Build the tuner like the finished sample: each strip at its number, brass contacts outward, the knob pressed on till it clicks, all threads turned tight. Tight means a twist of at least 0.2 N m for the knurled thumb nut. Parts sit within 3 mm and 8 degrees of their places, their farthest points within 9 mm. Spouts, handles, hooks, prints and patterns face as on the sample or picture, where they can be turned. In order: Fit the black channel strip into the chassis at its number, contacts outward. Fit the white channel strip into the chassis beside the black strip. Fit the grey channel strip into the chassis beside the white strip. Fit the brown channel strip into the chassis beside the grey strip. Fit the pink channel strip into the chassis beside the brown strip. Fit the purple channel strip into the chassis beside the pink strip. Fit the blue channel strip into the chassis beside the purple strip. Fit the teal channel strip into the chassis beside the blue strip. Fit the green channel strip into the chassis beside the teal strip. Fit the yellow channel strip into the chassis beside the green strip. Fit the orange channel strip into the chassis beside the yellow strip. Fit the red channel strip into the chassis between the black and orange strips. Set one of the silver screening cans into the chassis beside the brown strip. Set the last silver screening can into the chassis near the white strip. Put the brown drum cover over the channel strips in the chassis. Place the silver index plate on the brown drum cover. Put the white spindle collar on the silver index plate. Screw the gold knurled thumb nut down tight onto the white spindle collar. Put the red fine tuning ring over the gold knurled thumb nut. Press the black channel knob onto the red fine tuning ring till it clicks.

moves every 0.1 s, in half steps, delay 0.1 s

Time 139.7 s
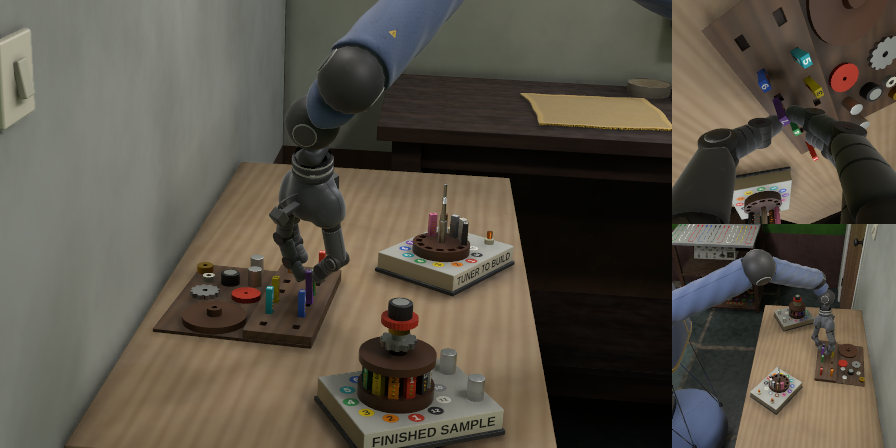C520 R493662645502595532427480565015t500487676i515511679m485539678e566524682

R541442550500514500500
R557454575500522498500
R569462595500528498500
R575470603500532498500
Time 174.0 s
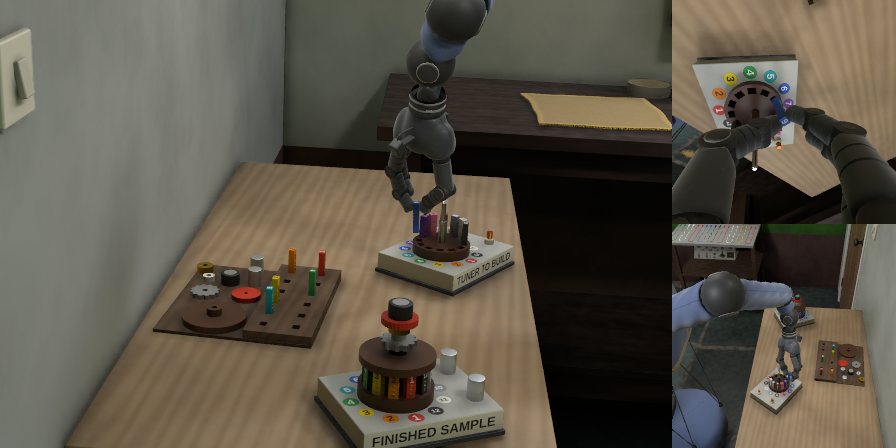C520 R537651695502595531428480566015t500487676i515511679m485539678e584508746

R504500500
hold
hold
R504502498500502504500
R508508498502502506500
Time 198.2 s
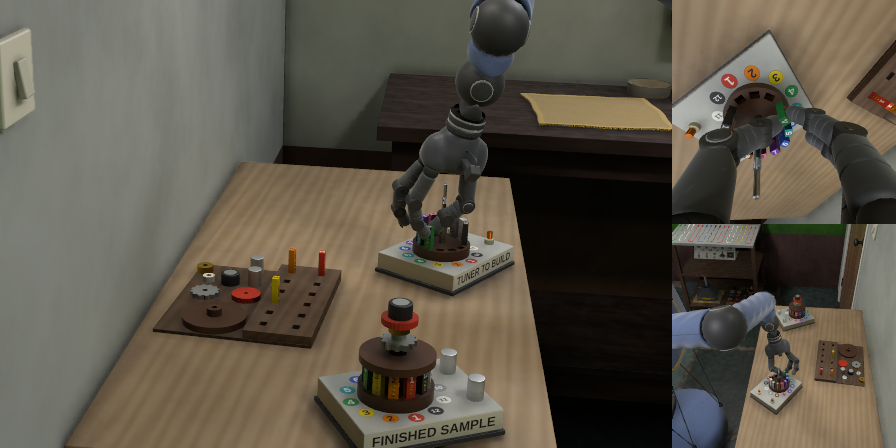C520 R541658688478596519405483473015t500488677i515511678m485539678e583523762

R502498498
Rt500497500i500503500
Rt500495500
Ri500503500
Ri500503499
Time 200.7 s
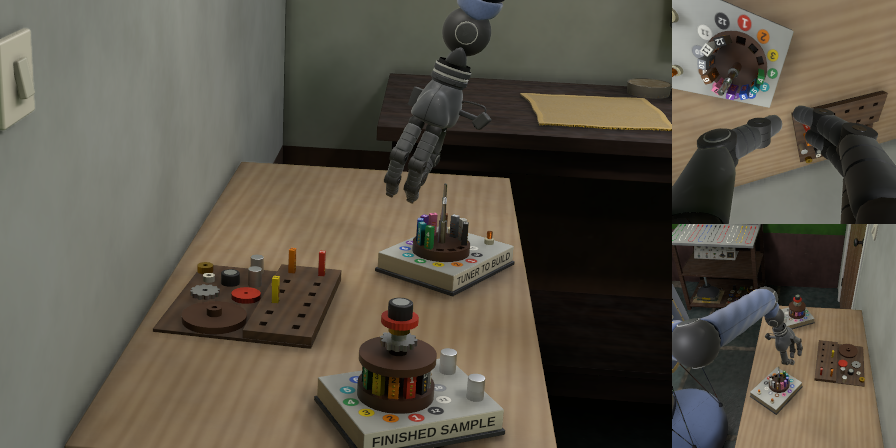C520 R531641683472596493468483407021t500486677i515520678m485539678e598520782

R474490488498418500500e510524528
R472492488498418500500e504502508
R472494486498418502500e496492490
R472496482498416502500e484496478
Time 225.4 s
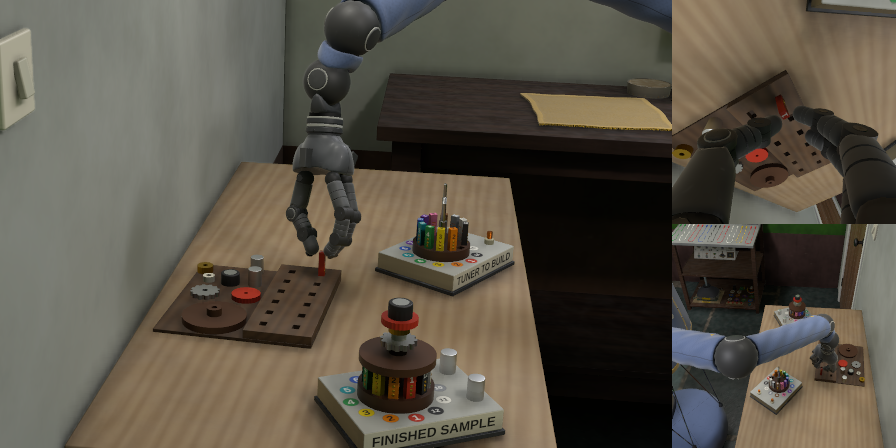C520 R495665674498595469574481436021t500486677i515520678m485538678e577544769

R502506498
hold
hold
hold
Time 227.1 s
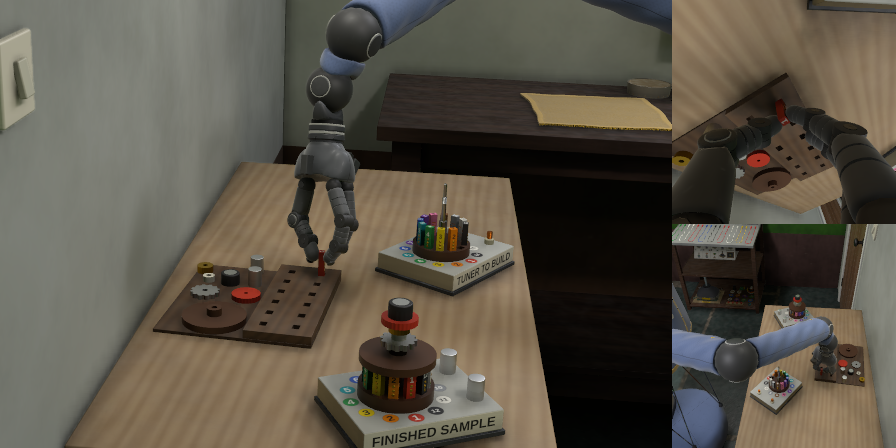C520 R495667674497595469574481435016t500487677i515511678m485538678e577546770

R502486498
R504472498
R506450498e508472498
R512436500502502500500
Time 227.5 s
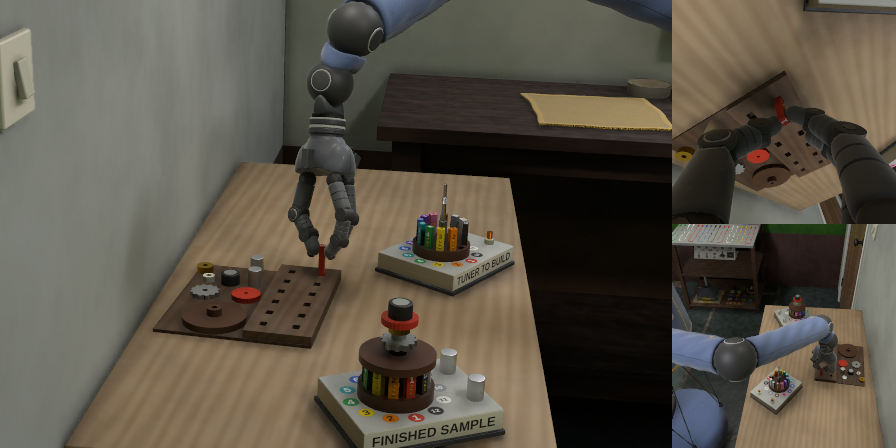C520 R495665674497595469573481435016t500487676i515511679m485538678e577545770

R534432502502508500500
R560438505500514500500
R586440509500522500500e551478557
R606446509500528498500e557478561
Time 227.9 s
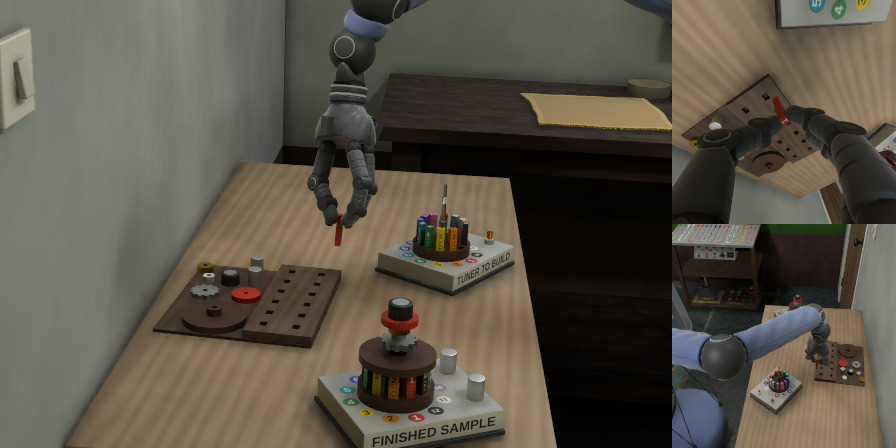C520 R504650675494595470568482429015t500487676i515511679m485538678e584537776

R616452507500530498500e559484561
R620460509502530498500e559488559
R624470510502530496500e557492557
R622476511500530496500e555494551
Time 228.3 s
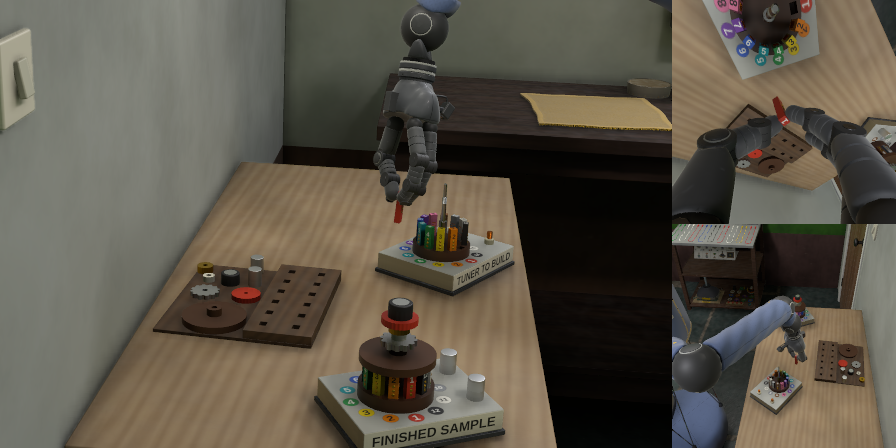C520 R526641677488595472553482417015t500487676i515511679m485538678e597532789

R610488515500528498500e549498545
R598502517500524498500e540504538
R572520517500520496500
R544536519500514496500
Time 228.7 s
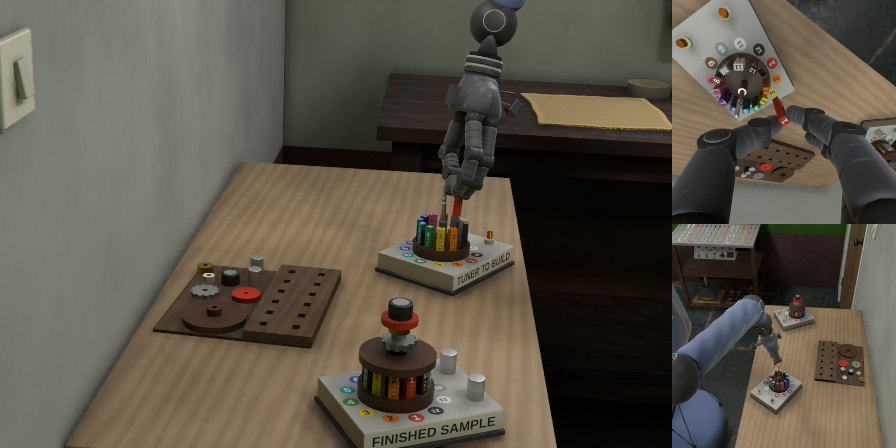C520 R552639681482595475532482407015t500487676i515511679m485539678e609531798

R518546520502508498500
R500550520502506498500
R494540514
R496524508500500500500e502518510
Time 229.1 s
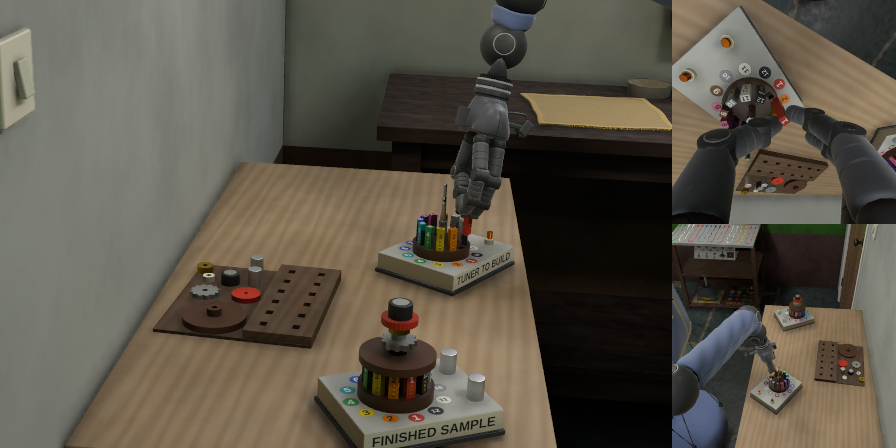C520 R555650686482596477525482405015t500487676i515511679m485538678e609537802

R498508502
R500500500
hold
hold
R500502500498500498500
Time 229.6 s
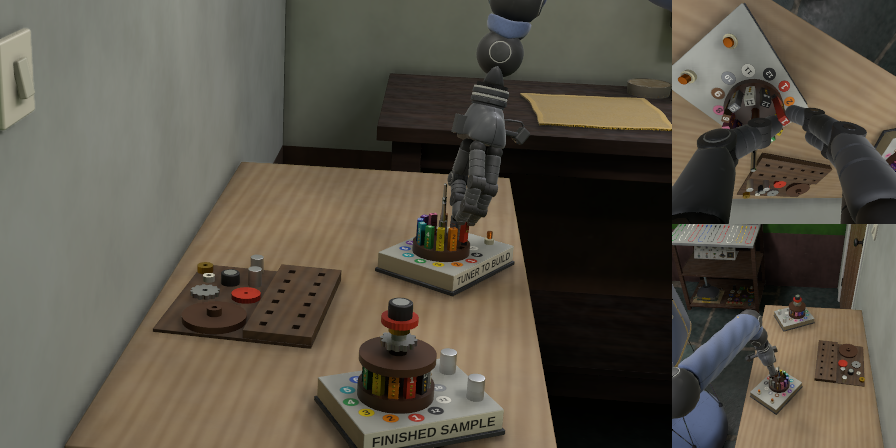C520 R554652687482595477526482405015t500487676i515511679m485538678e609538803

R498506500496498496500
R496510502496498494500
R496514502496498494500
R498516500
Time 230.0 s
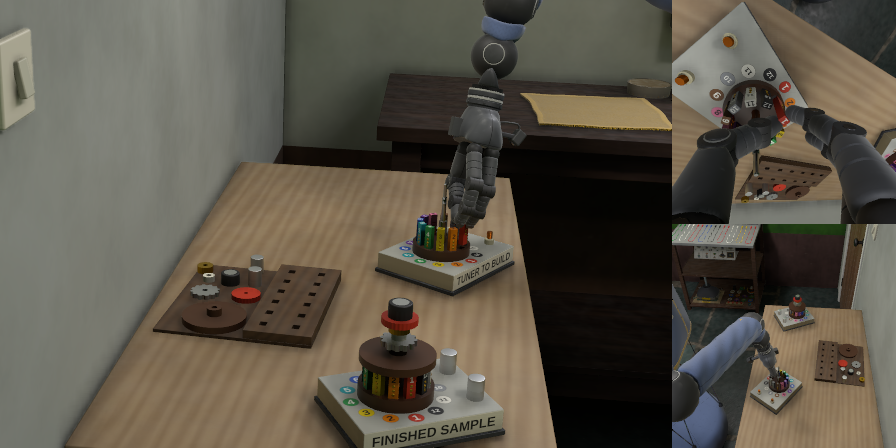C520 R553654687484595474526479406015t500487676i515511679m485538678e610541804

R500516498
R502514498
R502510498
R502504498
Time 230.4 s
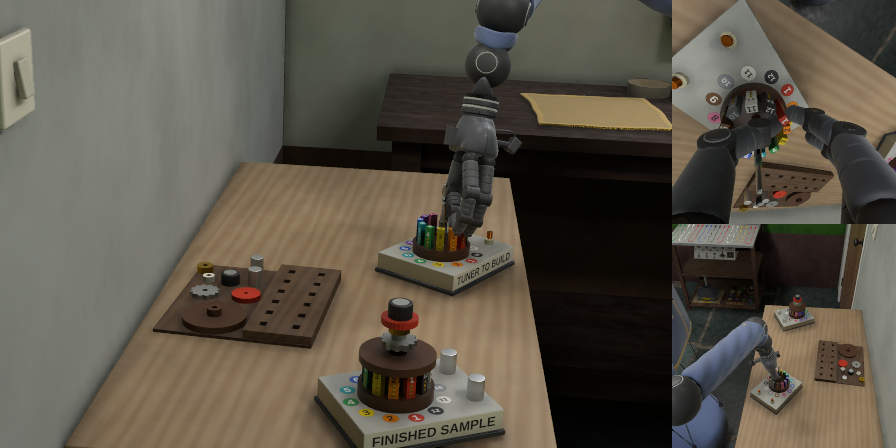C520 R553658687486595473526477406015t500487676i515511679m485538678e609544805

hold
hold
Rt500499501i500503500
Rt500498501
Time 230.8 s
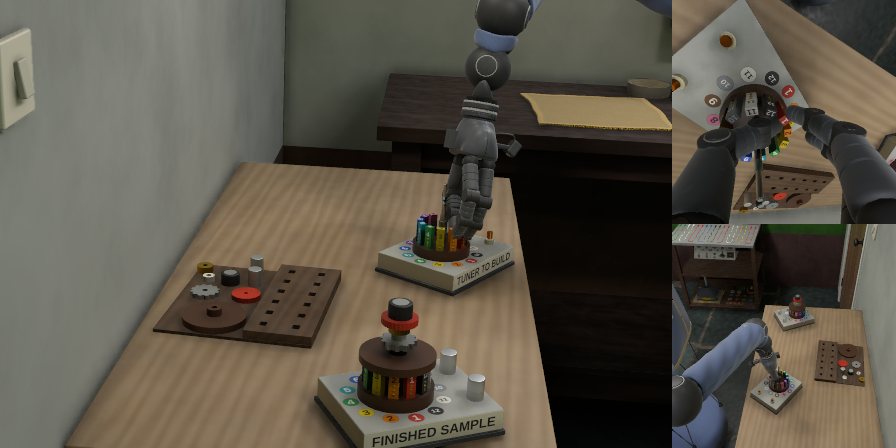C520 R553659687486595473526477406015t500487676i515511679m485538678e609544805

Rt500497501i500503499
Ri500503500
Rt500499500i500504500
Rt500501500i500504500
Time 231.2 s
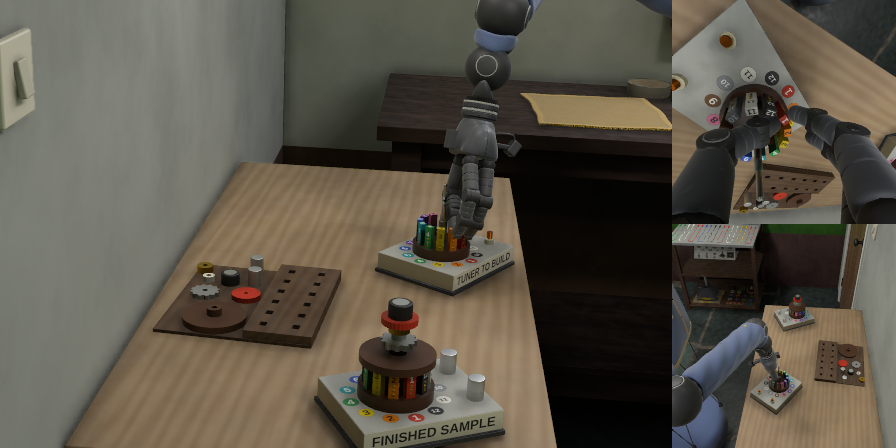C520 R553659687486595473526477406020t500484677i515514678m485538678e609544805

Ri500504500
Ri500504500
hold
hold
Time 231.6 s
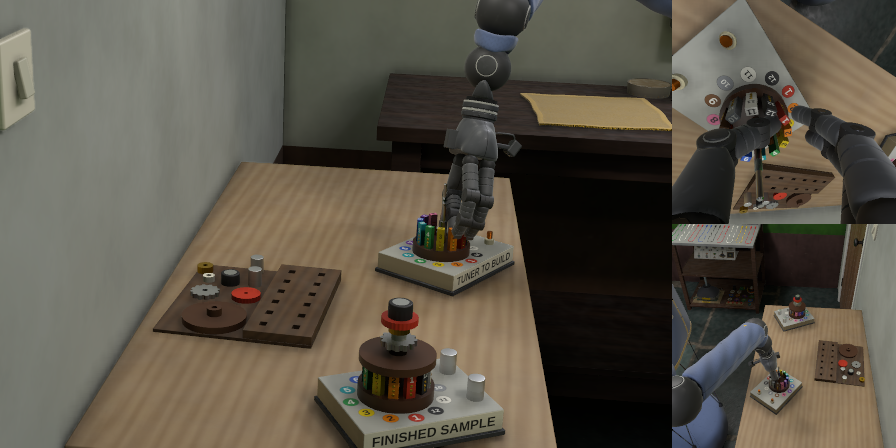C520 R553659687486595473526477406021t500485677i515519678m485538678e609544805

R502486498
R504470498e512484504
R510446502e524470506
R516426504502496500500
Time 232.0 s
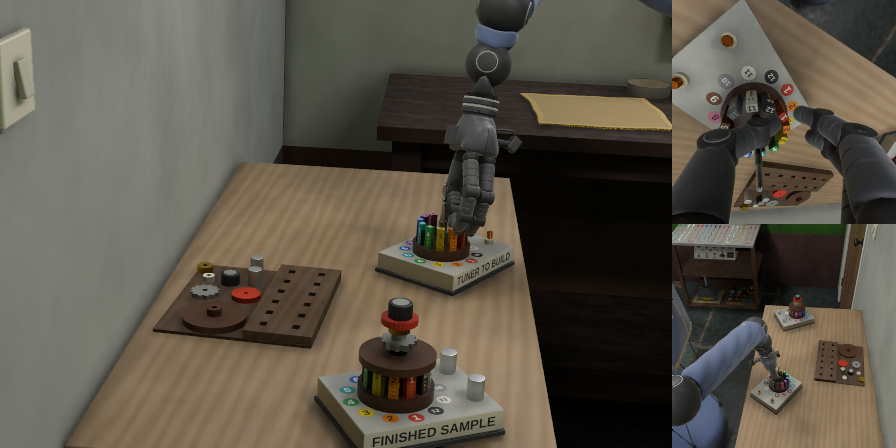C520 R553656687486595473526477406022t500485677i515520678m485538678e610542805

R514416500504492498500
R504420492504486498500
R482436484504482498500
R458456481506480496500e476464462
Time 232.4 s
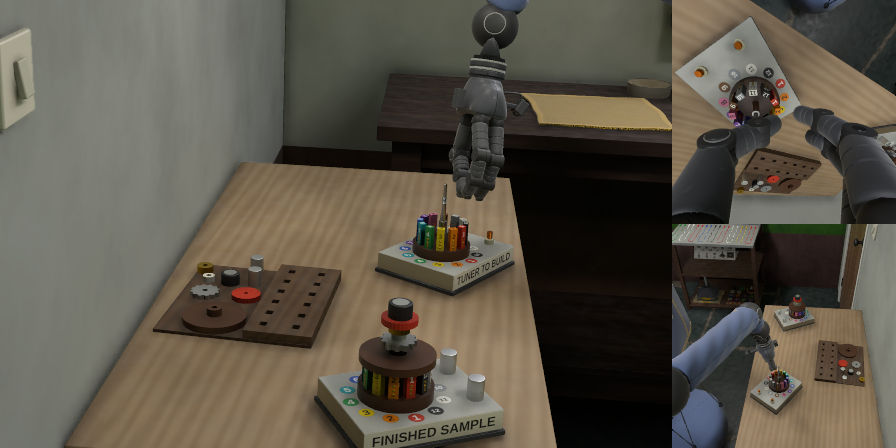C520 R555639688488596474531479407022t500485677i515520678m485538678e614534805

R428478479508474496500e451466441
R402494477510466498500e435474427
R388510481512462498500e423484415
R382520485512462500500e423488407
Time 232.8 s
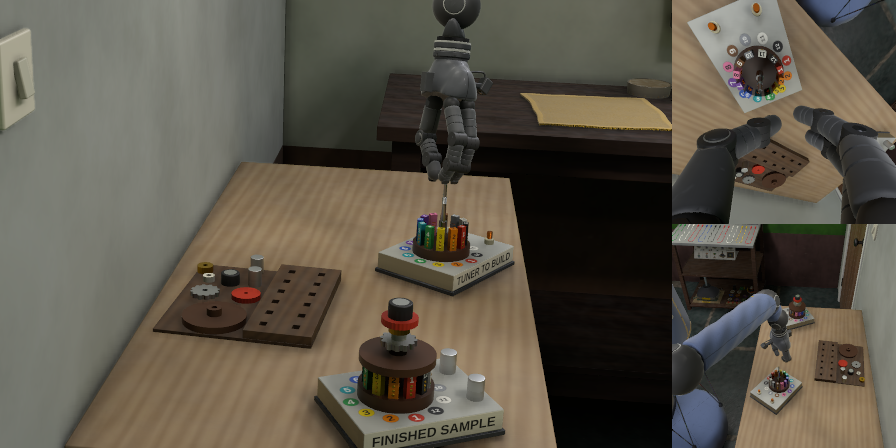C520 R540634684495597477549483415022t500485677i515520678m485538678e604526792

R380528489512460502500e423490399
R380532491514458504500e425496395
R382534493514458506500e429500391
R384538495514460506500e435506391
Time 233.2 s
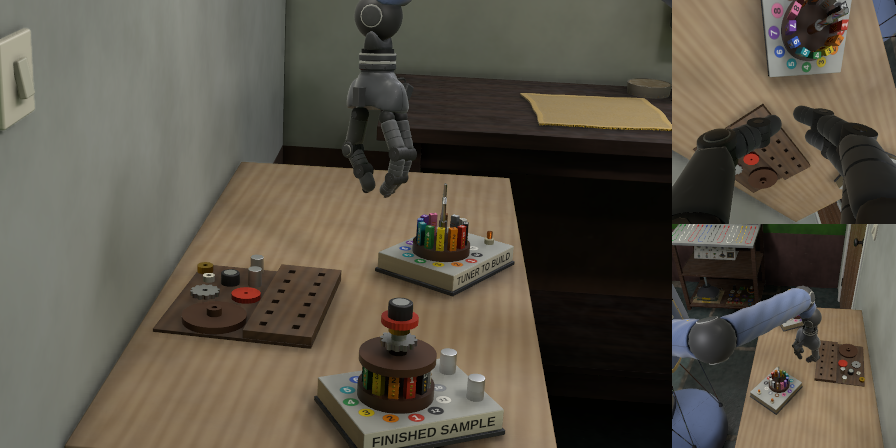C520 R514640682503599486573488432022t500485677i515520678m485538678e587523770

R382538499512460506500e433534401
R384544499512460508500e435548407
R388550501512464508500e439556409
R398550501510470508500e445566421
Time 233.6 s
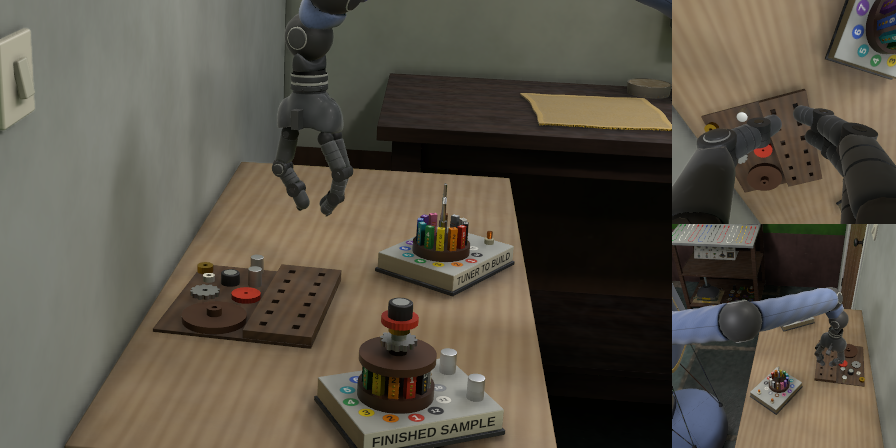C520 R491648683504600494589494454022t500485677i515520678m485538678e572528748

R424554501506480508500e455566443
R450552501504490506500
R474540500
R492526498
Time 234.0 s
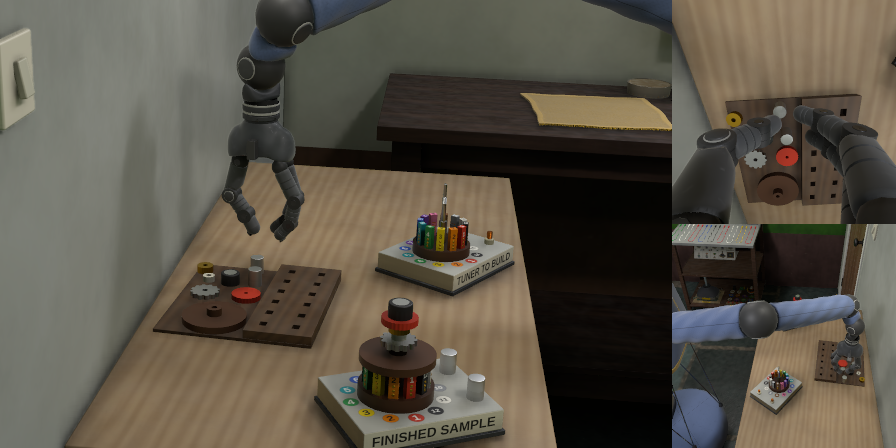C520 R470661683501600500596499473022t500485677i515520678m485538678e563540734

R500512500
hold
hold
hold
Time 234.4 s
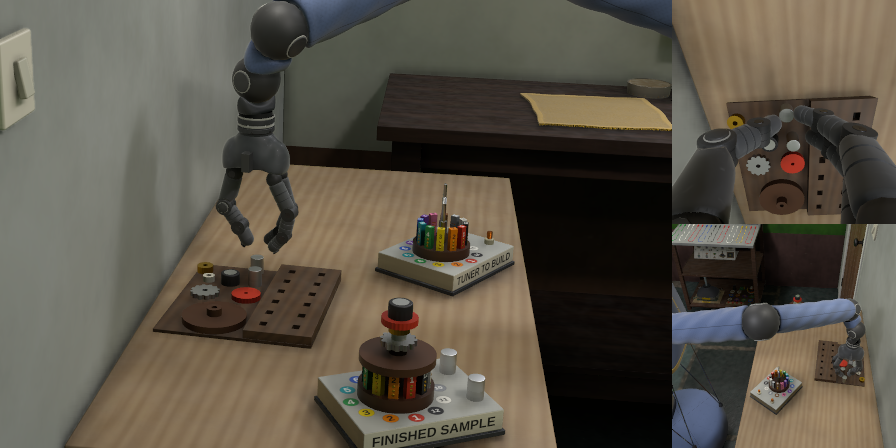C520 R468665683500600500596500473022t500485677i515520678m485538678e562543733

Rt500480494i500518487m500500487
Rt500480488i500514482m500496482
Rt500482482i500512484m500496484
Rt500493486i500499492m500492492
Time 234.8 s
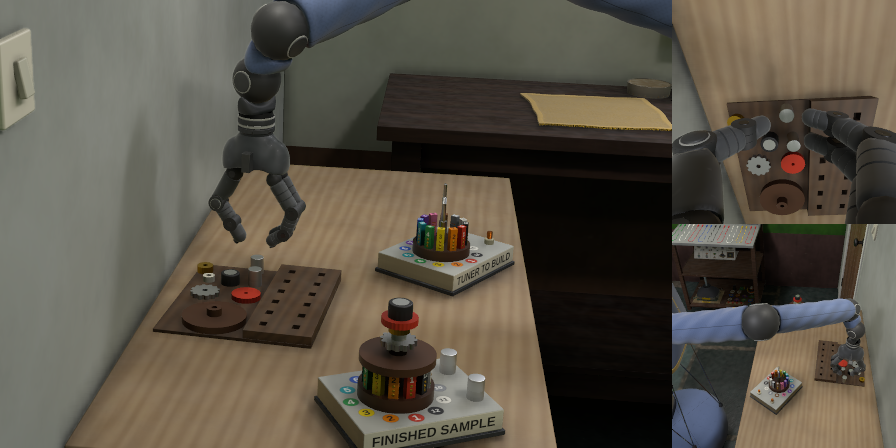C520 R468665683500600500596500473038t500472672i515530668m485535668e562543733

Rt500500492i500492497m500490498
Ri500494500m500493500
Rt500503500i500495500m500495500
Rt500506501i500495500m500496500
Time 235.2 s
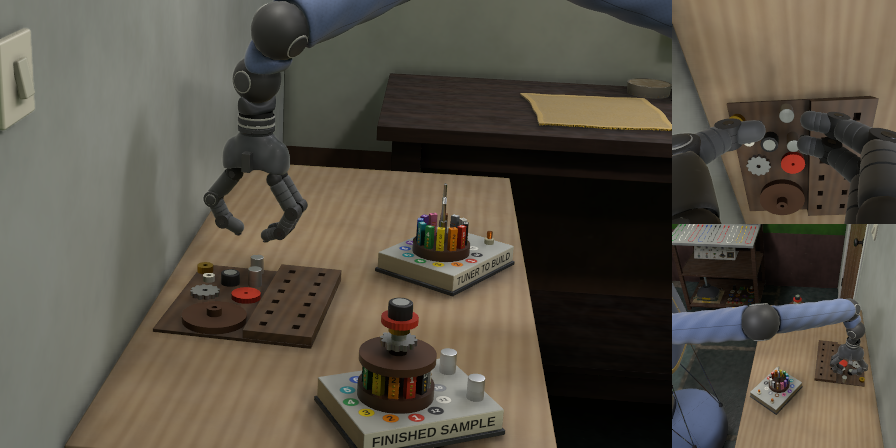C520 R468665683500600500596500473036t500468658i515527660m485526660e562543733

Rt500507501
Rt500505500
Rt500504500
Rt500501498i500498499m500497499
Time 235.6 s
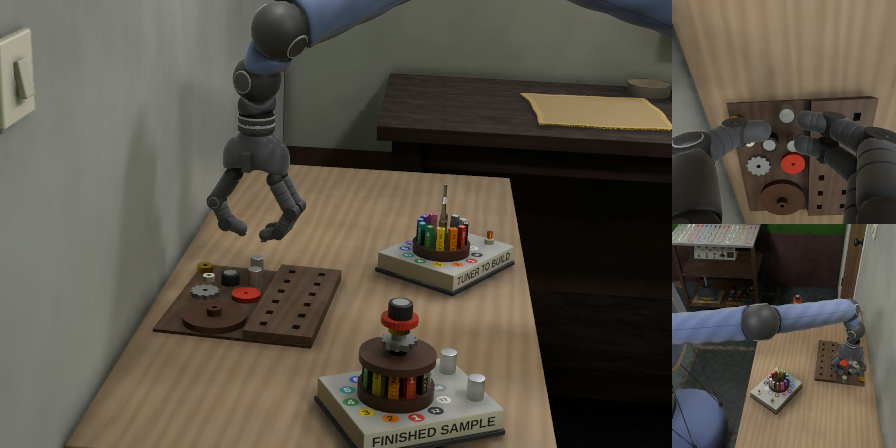C520 R468665683500600500596500473026t500474659i515522660m485522660e562543733

Rt500502500i500501500m500499500
Rt500501500i500501500
R502502498i500501500m500501500
R502510498
R502520500m500501500
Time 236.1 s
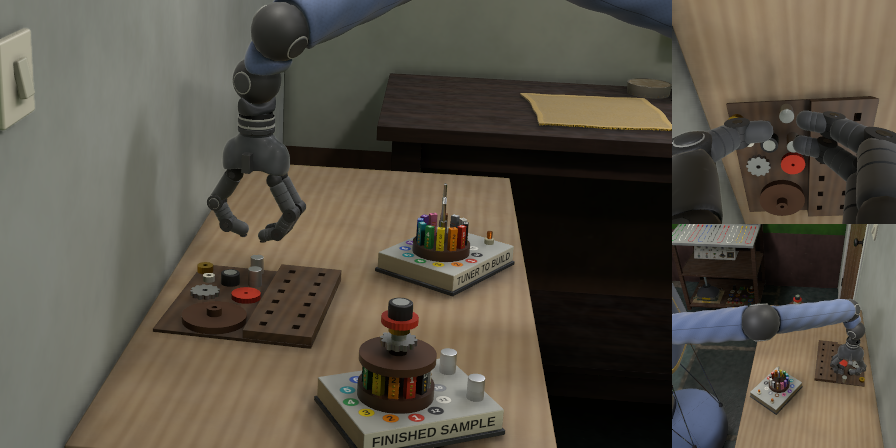C520 R468665683500600500596500473023t500476659i515522660m485521660e562543733

R504526500
R504528498e488544504
R502528498e488548506
R502528500
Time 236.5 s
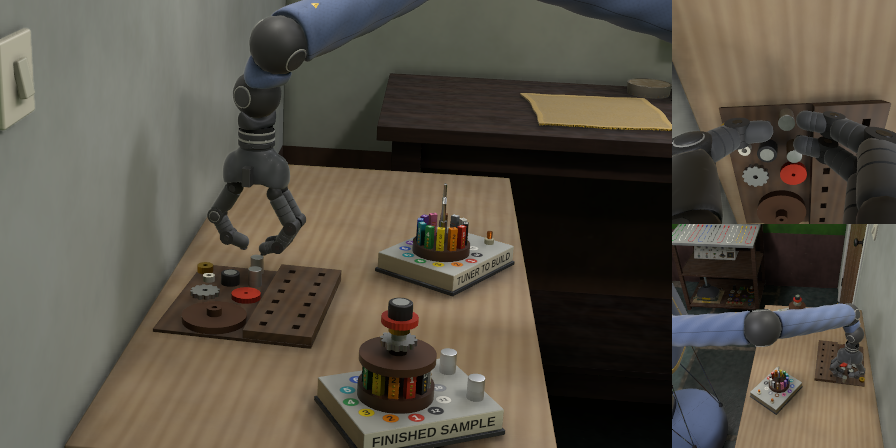C520 R469672683500600500596500473024t500476659i515522660m485522660e561548734

R502522498
R502518496
R502512496
R502504498
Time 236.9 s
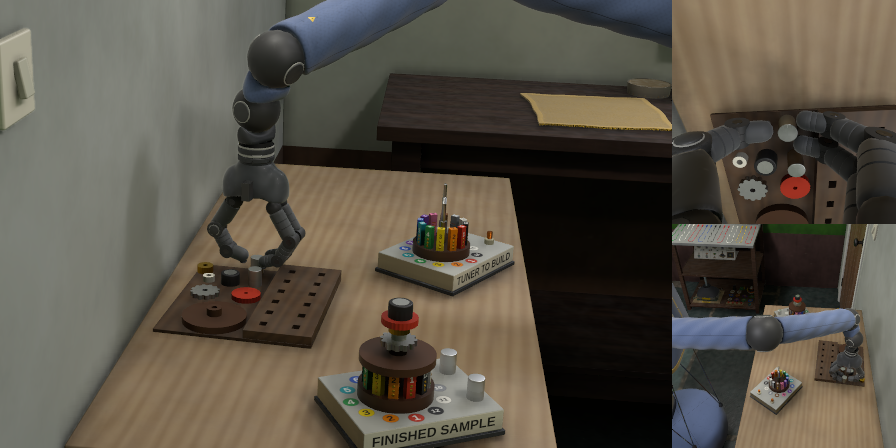C520 R468678683500600500596500473024t500476659i515522660m485522660e559553735

hold
hold
hold
R502498498
Rt500504500i500496500m500496500
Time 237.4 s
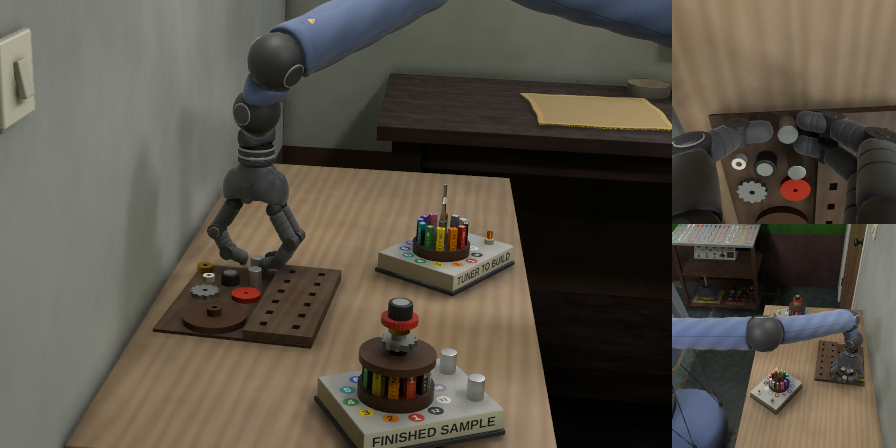C520 R468678683500600500596500473024t500476659i515522660m485522660e559553735

Rt500505500i500495500m500495500
Rt500505500
Rt500504500i500495500m500495500
Rt500503500i500495500m500495500
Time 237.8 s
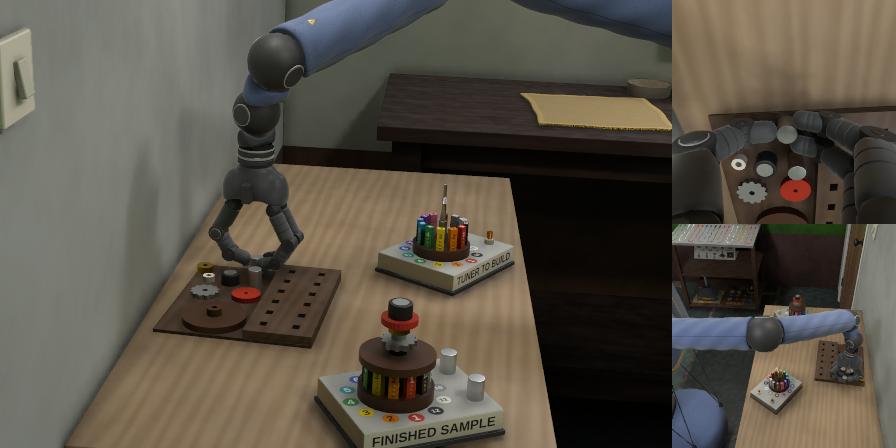C520 R468678683500600500596500473014t500481659i515518660m485518660e559553735

Rt500498500m500501500
Rt500501498i500499499m500498499
Rt500507496i500496498m500495497
Rt500510494i500495496m500492496
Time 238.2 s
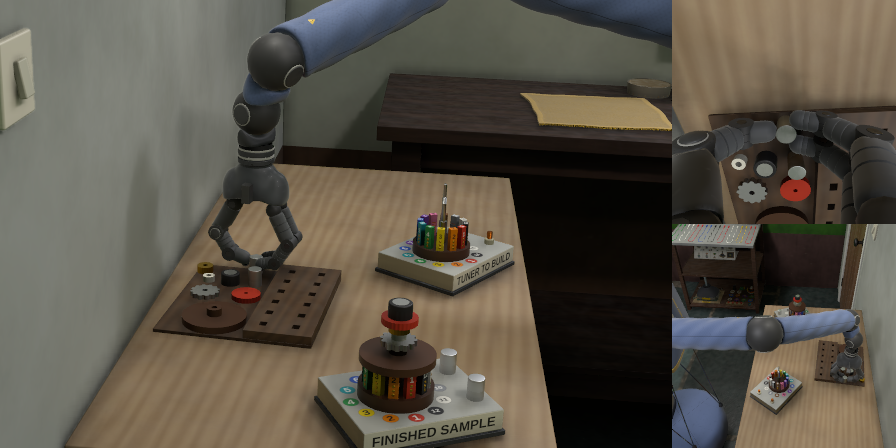C520 R468678683500600500596500473013t500481659i515515660m485517660e559553735

Rt500508496
Rt500508496i500493497m500491496
hold
hold
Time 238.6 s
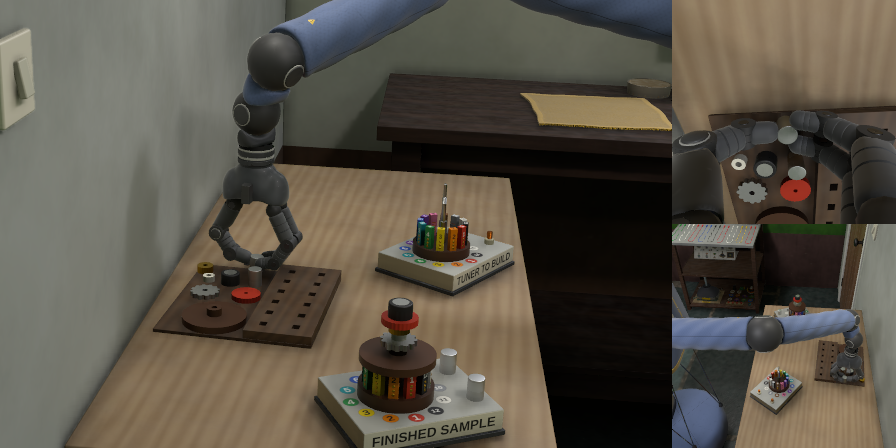C520 R468678683500600500596500473010t500483657i515515659m485516660e559553735

R504486498
R504472498
R506450500
R514434504
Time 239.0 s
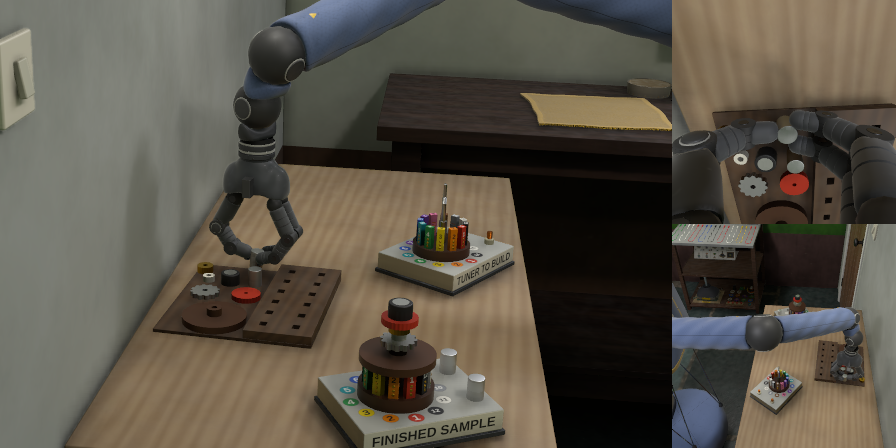C520 R469674683500600501596500473010t500483658i515515660m485516660e560552736

R532428512
R552432521500498500500
R574444531i500493496
R594454539500498498500t500509496i500492496m500490495e545462579
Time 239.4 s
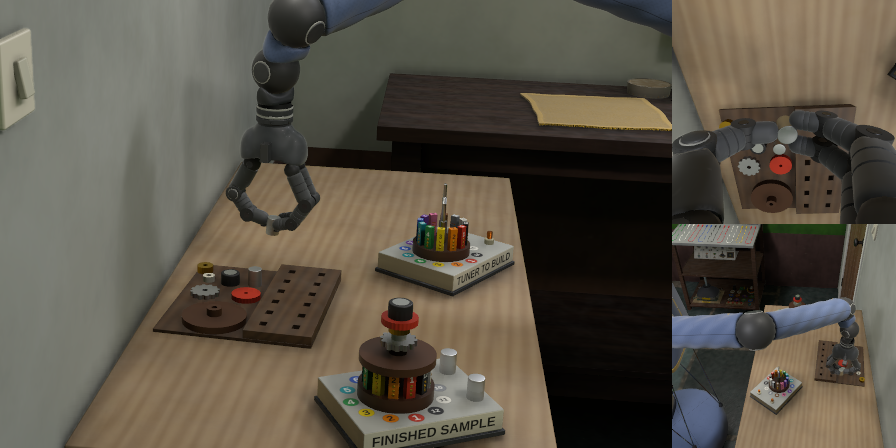C520 R477660687499600500596501473010t500483658i515515660m485516660e565542744

R607468545t500511495i500491495m500489494e549468583
R611478545502498496500i500490495m500488494e551480587
R613488547e551490587
R613494547500498496500i500490494e555494587
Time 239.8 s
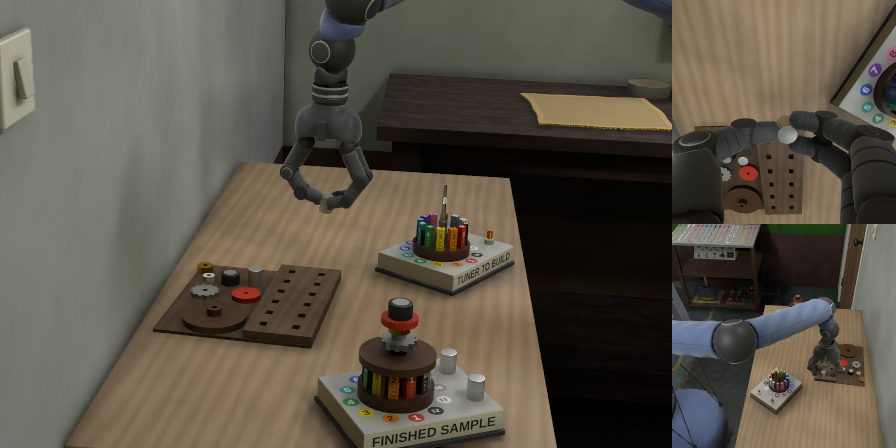C520 R497654695499600501597501475010t500483658i515515660m485516660e577534763

R615498547e559498585
R615500547500498498500e559504581
R613504547500498498500e561508579
R613508545500498496500e561512575
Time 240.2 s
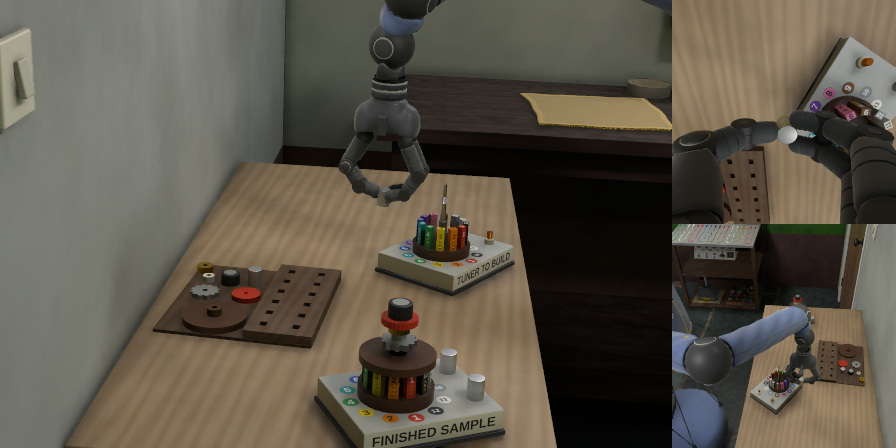C520 R525654707499600501597501476010t500483658i515515660m485516660e591533782

R611512545500498496500e559518569
R603516543e557520565
R582522533
R560526523t500509496i500491495m500489494
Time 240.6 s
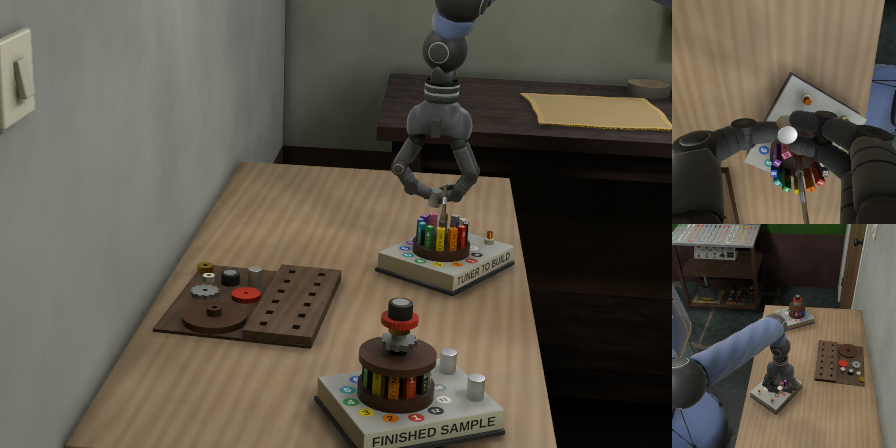C520 R545656715500600500597500477010t500483658i515515660m485516660e605535798

R536524514t500508496i500492495m500490494
R516518504t500507497i500493496m500491495
R506510500
R504502500500498498500
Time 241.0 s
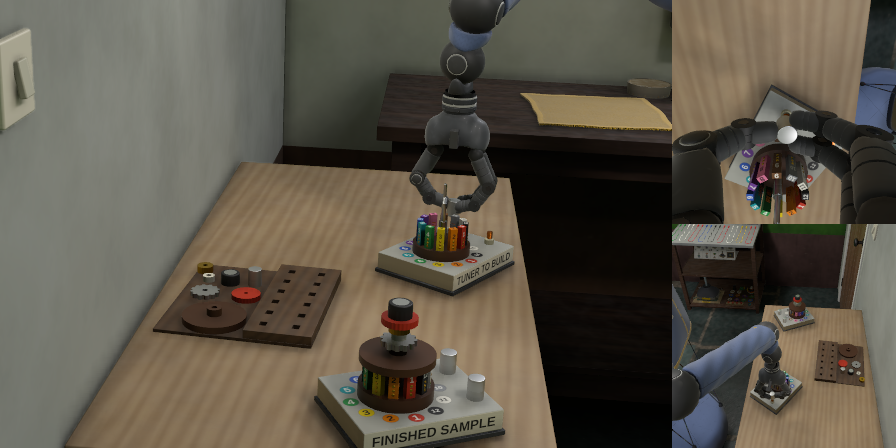C520 R554662719501600500597499477010t500483658i515515660m485516660e610539803

hold
hold
R502500498500500498500
R502502496498500494500
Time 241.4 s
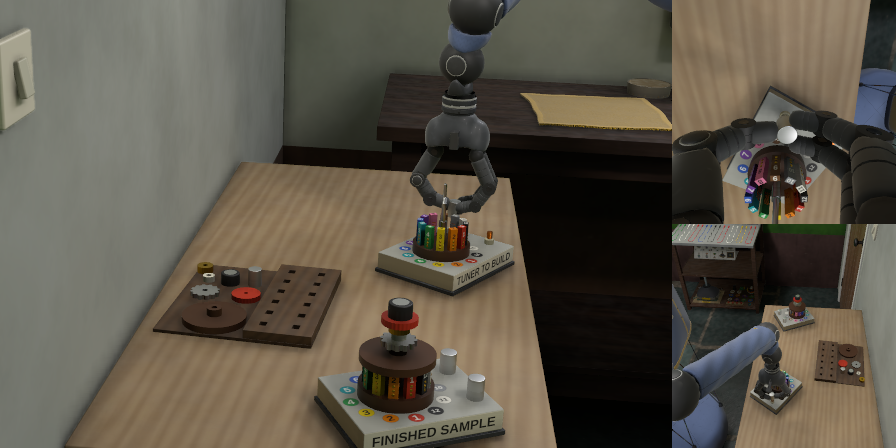C520 R554662719502600500598498478010t500483658i515515660m485516660e610539804

R502504496496500492500
R504506498496500492500
R504510498498500494500
R502514498
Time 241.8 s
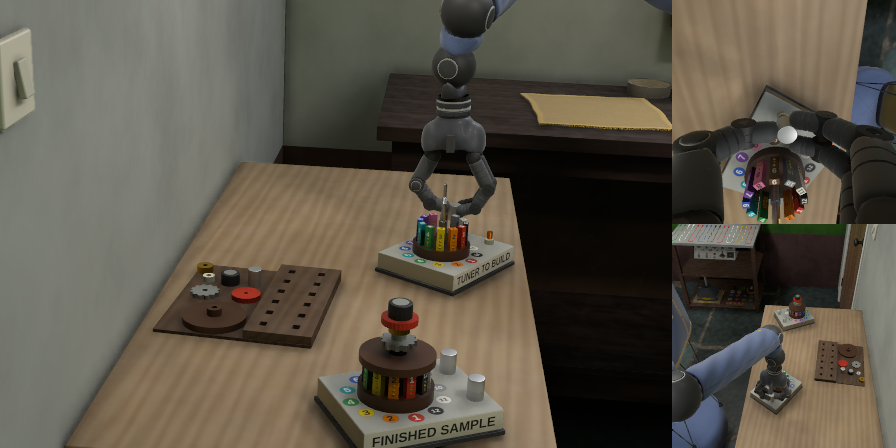C520 R554664719507600498597493478010t500483658i515515660m485516660e609541803

R502516498
R502518498e498512504
R502518498e496510500
R502516498e496508500
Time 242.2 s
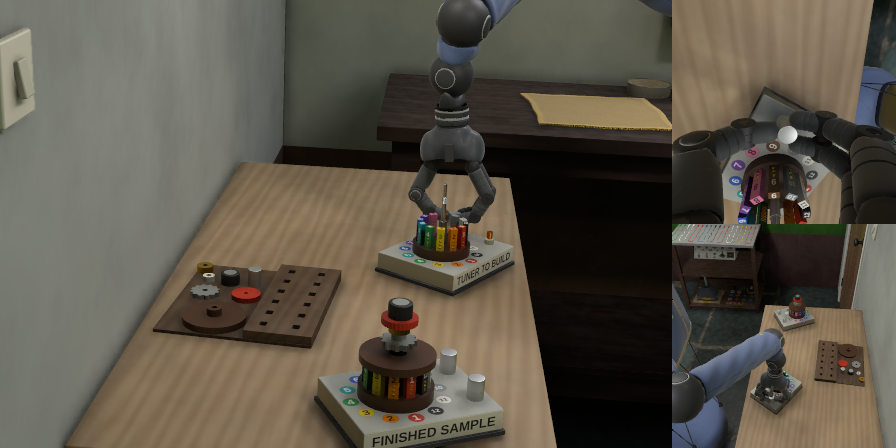C520 R554668718508600497597492478010t500483658i515514659m485516660e607543803

R502518498t500508496i500493496m500490494
R502516498t500510496i500492496m500489494
Rt500511494i500491495m500488493
Rt500512495
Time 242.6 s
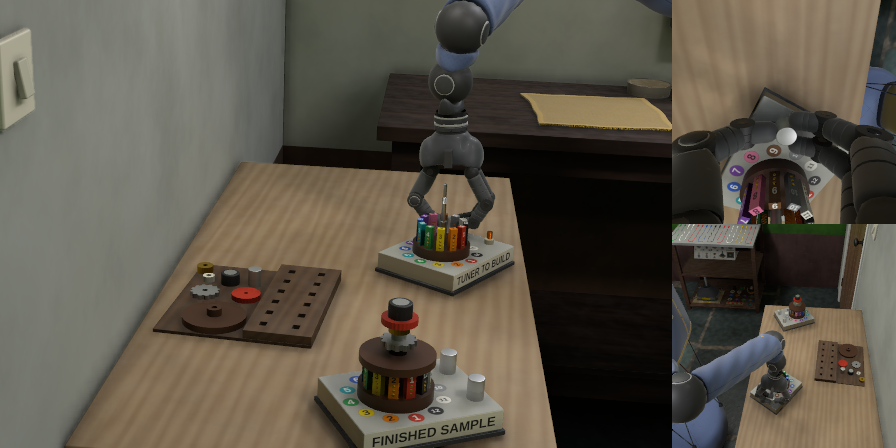C520 R554671718508600497597492478010t500482658i515514658m485516659e606544803

hold
Rt500511495
Rt500509496i500494497m500491495
Rt500503499i500498499m500497499
Rt500499500i500501500m500501500
Rt500497500i500502500m500502500
Rt500496500i500504500m500503500
Rt500497500m500503500
